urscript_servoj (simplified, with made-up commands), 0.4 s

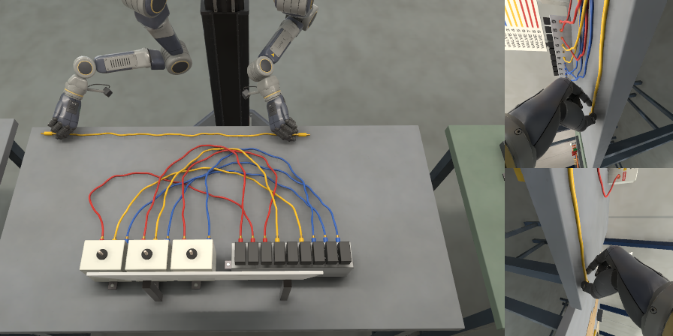R joints 33 -8 36 107 45 -56 -107, 297 -549 12, 20 -71 -68, 97 23 4, 7, tips 13 31 124, 16 63 125, 6 44 74, -10 40 66, -21 39 59. L joints -15 -36 -18 123 -66 -64 15, 310 225 12, 20 71 -68, -97 24 -4, 7, tips 14 -31 124, 15 -63 125, 6 -43 74, -10 -40 66, -21 -39 60. Torso joints 608. Base. Camera 1076 81 1202, -47 1 -88, 1 100 0
right: servoj([0.5845, -0.1347, 0.6282, 1.8683, 0.7790, -0.9761, -1.8609])
right: rq_move(237)
right: set_thumb([0.013, 0.031, 0.124])
right: set_index([0.016, 0.063, 0.125])
right: set_middle([0.006, 0.044, 0.074])
right: set_ring([-0.010, 0.040, 0.066])
right: set_little([-0.021, 0.039, 0.059])
left: servoj([-0.2609, -0.6201, -0.3199, 2.1425, -1.1552, -1.1106, 0.2688])
left: rq_move(237)
left: set_thumb([0.014, -0.031, 0.124])
left: set_index([0.015, -0.063, 0.125])
left: set_middle([0.006, -0.043, 0.074])
left: set_ring([-0.010, -0.040, 0.066])
left: set_little([-0.021, -0.039, 0.060])
set_torso([0.608])
set_base([0.000, 0.000, 0.0000])

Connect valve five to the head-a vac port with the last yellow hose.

right: servoj([0.5844, -0.1370, 0.6286, 1.8602, 0.7829, -0.9727, -1.8668])
right: rq_move(236)
right: set_thumb([0.016, 0.031, 0.124])
right: set_index([0.016, 0.062, 0.125])
right: set_middle([0.006, 0.043, 0.074])
right: set_ring([-0.010, 0.041, 0.065])
left: servoj([-0.2613, -0.6236, -0.3147, 2.1359, -1.1517, -1.1029, 0.2751])
left: rq_move(255)
left: set_thumb([0.016, -0.037, 0.122])
left: set_index([0.017, -0.055, 0.123])
left: set_middle([0.006, -0.043, 0.072])
left: set_ring([-0.010, -0.040, 0.064])
left: set_little([-0.021, -0.039, 0.058])
set_base([0.000, 0.000, 0.0002])
